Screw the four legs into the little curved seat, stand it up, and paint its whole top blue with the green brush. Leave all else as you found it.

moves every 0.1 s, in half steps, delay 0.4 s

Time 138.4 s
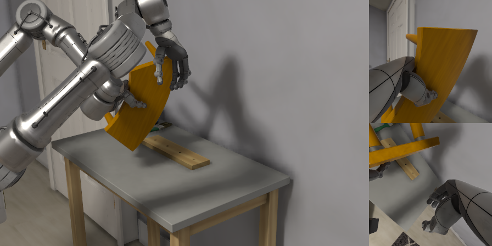C519 R489598608488589456568540562043t514521634i525581636m507580635r489581631e463557525 L464623658564558550522548415012t516464634i521435635m506437634r489440630e383553649

R527518398520508490500 L494470498475492481500t506458478r500502499
R527518398520508490500 L495478496475494481500t505458478r500503499
R527518398522508491500e477552385 L495486496472494481500t505458478
R529518396522506491500e467554387 L495494496472492481500t505458478
R527518398522506491500 L495496496472492481500t505458478
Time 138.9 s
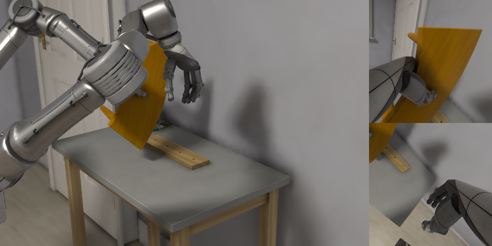C519 R497602582491595471573526563043t514521634i525581636m507580635r489581631e463566492 L464615657571558540534522408012t516464634i518435635m506437634r488441630e377552656

R527518402520506493500 L495496496475494481500t504458478
R522516411518508493500 L495496496475494481500t504458478
R516512432514506495500 L494498495472494481500t504458478
R509508454510504497500 L494498495472494481500t504458478i504524489
R504502478 L494498498472492481500t503458478
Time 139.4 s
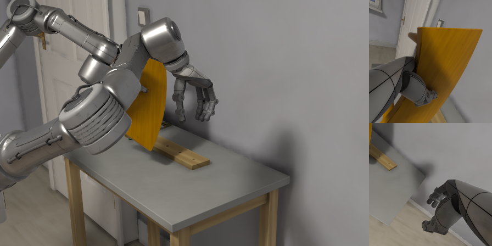C519 R505608557497600491578508562043t514521634i525581636m507580635r489581631e454581463 L465614655579553531541492409012t516464634i518435635m506437634r488441630e374554663

R499498494501500498500 L495498496472492481500t503459478
R497496500 L496498495472494481500t503459478
L496498495473494479500t502459478e490512520
L495496494473492479500t502459478i504525489
L495498494473494482500t502459478r500504498
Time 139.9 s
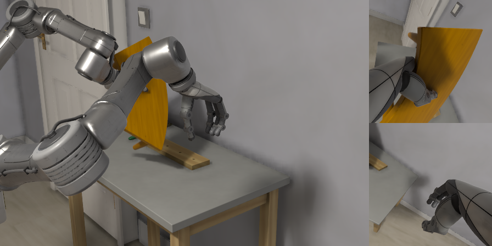C519 R509611544500600500581500559043t514521634i525581636m507580635r489581631e449587454 L465614654585546524542466416012t516464634i517435635m506437634r488441630e371557669

L494502495472494481500t501459479
L495506496472494481500t501459478m500510495
L495516496472492481500t501459478
L496524495473494479500t500459478i504526488r501503499
L495534496473494479500t500459478
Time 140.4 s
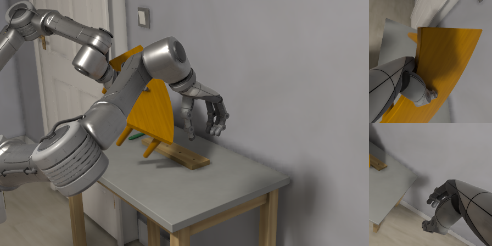C519 R509611544500600500581500559043t514521634i525581636m507580635r489581631e449588454 L465614653591536520539439431012t516463634i517435635m505437634r488441630e368560675

L495538496472494481500t500460479i502525489
L494540498472492481500t500460479i498521491r500508497e499532524
L495540496472494481500t500460479i497519492m500512495r499511495e500534523
L495540496472494481500t499460479i498520492e501538526
L496540495472494481500t499460479i499522491r500508496e501542526
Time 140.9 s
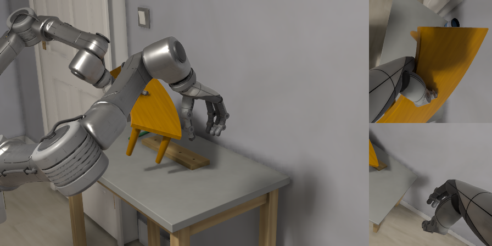C519 R509611544500600500581500559043t514521634i525581636m507580635r489581631e449588454 L465620651595524518530418451012t516464634i524435635m505436634r489438631e366566682

L497542498472494481500t499460479i498521491e501544526
L497540498473494479500t499460480i497520492e501546526
L495538496473494479500t499460479i496519492e502546524
L494536495475494483500t499461479e501544521
L495526496481496488500t499461480e501534516
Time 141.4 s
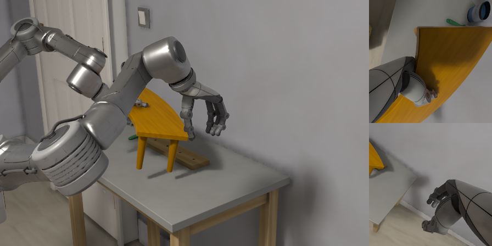C519 R509610544500600500581500559043t514521634i525581636m507580635r489581631e449588454 L465631651597512520517405475012t516463633i525435635m506436635r488437631e366575688

L497516498487498490500t499461480i497521492
L498504499494498495500t499461480m500512494
Lt499461480
Lt499461480i498522491
L496496499t499461480i498521491
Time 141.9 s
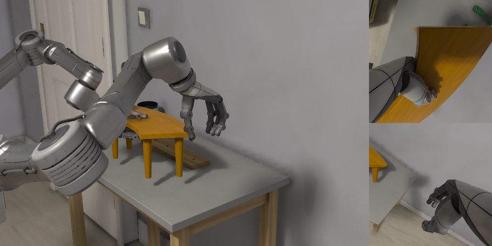C519 R509611544500600500581500559043t514521634i525581636m507580635r489581631e449588454 L465641650597501524502400497012t516463633i525435635m506435635r488437631e366586694

Lt499461480i497520492
Lt499461480i496519492
R494496501 L496494502t499461480
L494494501498500499500t499461480
L494496501t499461480r500510495
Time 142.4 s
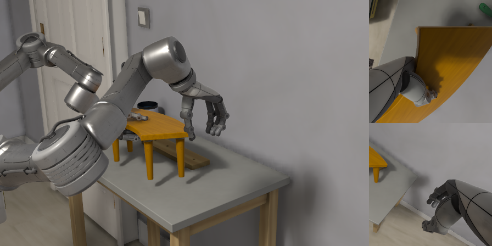C519 R509611544500600500581500559043t514521634i525581636m507580635r489581631e449588454 L465642650597500525500400500012t516463633i526435635m507435634r488436631e366588695

Lt499461480
Lt499461480
Lt499461480r501509496
L498500499t499461480
L500506497503502500500t499462480
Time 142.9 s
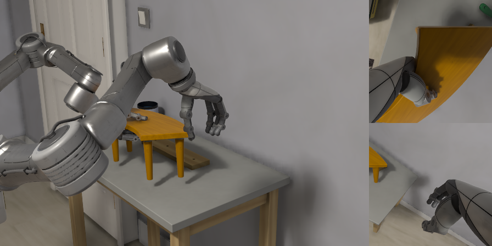C519 R509610544500600500581500559043t514521634i525581636m507580635r489581631e449588454 L465642650597500525500400500012t516463633i526435635m507435634r488436631e366588695

L499516494504502501500t499462480m499513494
L499522494505502504500t499462480
L498522496t499462480
L498516499502500501500t499462481
L497510498t499462481
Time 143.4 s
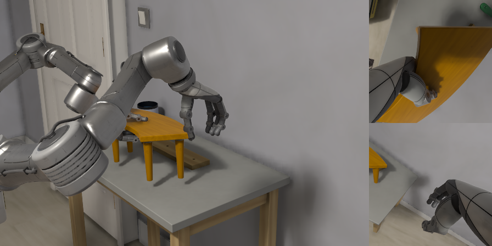C519 R509610544500600500581500559043t514521634i525581636m507580635r489581631e449588454 L465643650597500524500400499012t516463633i526435635m507435634r489436630e367588695

L497506498t500466485i497518493m500512495r500508496
L497502500t498483494i499508497m500505498r500504498
L497500500500500500500t500499500i500499500m499500500r500499500
Lt500500499m499499500
Lt500500499i500499500m500499500r500499500
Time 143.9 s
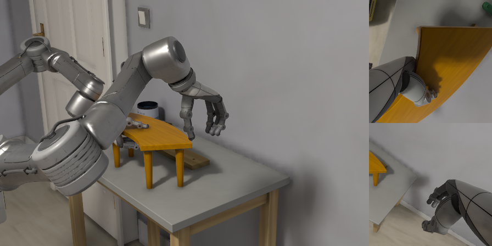C519 R509610544500600500581500559043t514521634i525581636m507580635r489581631e449588454 L466649649597501523502400496012t516463633i526435635m506435634r489436630e370591694

Li500499500m500499500r500499500
Lt500501500i500498500m500498500r500498500
Lt499505500i500495500m500495500r500494500
Lt498509500i500492500m500491500r500491501
L493498500498500499500t498511501i499490500m500489501r500489501e498496499
